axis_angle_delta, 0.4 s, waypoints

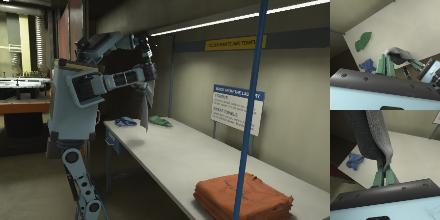R 475 51 1182, 63 45 -63, 58 -82 -1, 7. L 565 136 1380, 37 0 -93, -62 -75 -25, 3. Base. Camera -255 -1517 1404, 50 84 -20, 87 -50 6

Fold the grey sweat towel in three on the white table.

right position: 0.5 2.4 -1.3; rotation: 0.14 -0.32 -0.94 10.3; gripper: 0.5
left position: 0.1 0.0 0.0; rotation: 0.24 -0.04 -0.97 0.6; gripper: 0.2
base: -0.1 0.0 0.0
